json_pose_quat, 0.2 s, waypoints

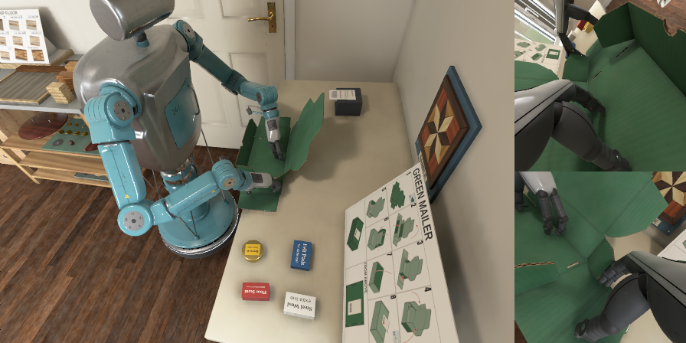R 468 -168 772, -9 22 -97, 92 40 0, 74, tips 15 2 124, 17 89 125, 4 92 125. L 481 57 761, 14 7 -99, -33 95 2, 84, tips 16 7 124, 21 -84 128, 4 -100 125. Base. Camera 666 -751 1561, -22 63 -74, 97 23 -10
{"right": {"position": [0.468, -0.168, 0.772], "rotation": [0.102, -0.546, -0.829, -0.068], "gripper": 0.074, "thumb": [0.015, 0.002, 0.124], "index": [0.017, 0.089, 0.125], "middle": [0.004, 0.092, 0.125]}, "left": {"position": [0.481, 0.057, 0.761], "rotation": [0.075, -0.164, 0.983, 0.021], "gripper": 0.084, "thumb": [0.016, 0.007, 0.124], "index": [0.021, -0.084, 0.128], "middle": [0.004, -0.100, 0.125]}, "base": [0.000, 0.000, 0.000]}

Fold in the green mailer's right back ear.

{"right": {"position": [0.445, -0.127, 0.768], "rotation": [0.061, -0.608, -0.790, -0.042], "gripper": 0.081, "thumb": [0.015, -0.003, 0.124], "index": [0.023, 0.099, 0.125], "middle": [0.004, 0.096, 0.125]}, "left": {"position": [0.477, 0.061, 0.743], "rotation": [0.064, -0.161, 0.984, 0.049], "gripper": 0.087, "thumb": [0.015, 0.007, 0.124], "index": [0.024, -0.093, 0.127]}, "base": [0.000, 0.000, 0.001]}
